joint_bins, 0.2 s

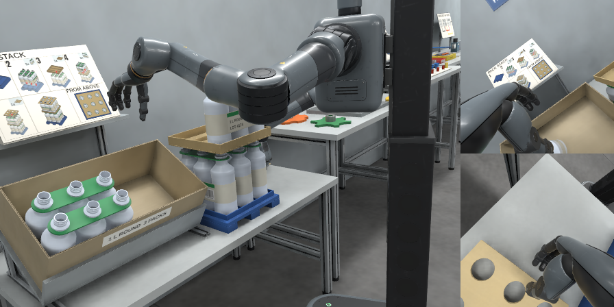R joints 14 57 -39 78 55 -57 -142, 519 -503 71, 66 -26 -71, -66 26 -71, 32, tips 17 23 124, 26 71 125, 6 71 125, -13 40 67. L joints 22 76 -13 119 70 -50 20, 608 270 481, 25 -17 -95, -88 37 -30, 69, tips 16 -4 123, 27 -89 124, 6 -89 124, -16 -89 121. Torso joints 658. Base. Camera -71 1255 669, 36 -89 -28, -93 -35 -9

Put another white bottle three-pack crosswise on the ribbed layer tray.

128 128 128 128 128 128 128 84 128 128 128 128 128 128 128 128 128 128 128 128 115 120 129 103 133 154 95 185 128 128 128 128 128 128 128 128 128 128 128 128 128 128 128 128
